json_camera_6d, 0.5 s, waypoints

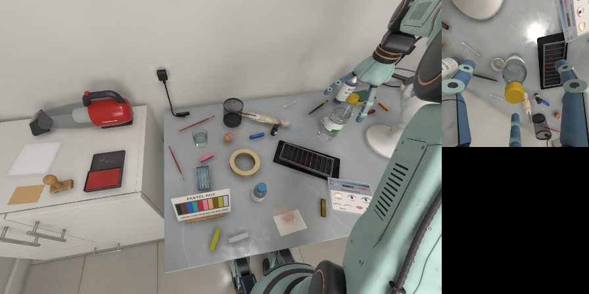R 438 -156 631, 0 56 83, -90 36 -25, 142, tips 0 -81 146, 70 40 147, -70 40 147. Base. Head -10 56. Camera 635, 0 -56 -83
{"arm": {"position": [0.438, -0.156, 0.631], "rotation": [0.435, 0.744, -0.508, -0.901, 0.358, -0.246], "gripper": 0.142, "thumb": [0.000, -0.081, 0.146], "index": [0.070, 0.040, 0.147], "middle": [-0.070, 0.040, 0.147]}, "base": [0.000, 0.000, 0.000], "head": [-0.176, 0.978]}

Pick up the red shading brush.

{"arm": {"position": [0.430, -0.174, 0.612], "rotation": [0.411, 0.753, -0.514, -0.912, 0.339, -0.233], "gripper": 0.133, "thumb": [0.000, -0.073, 0.146], "index": [0.063, 0.036, 0.146], "middle": [-0.062, 0.036, 0.146]}, "base": [0.000, 0.000, 0.000], "head": [-0.177, 0.978]}
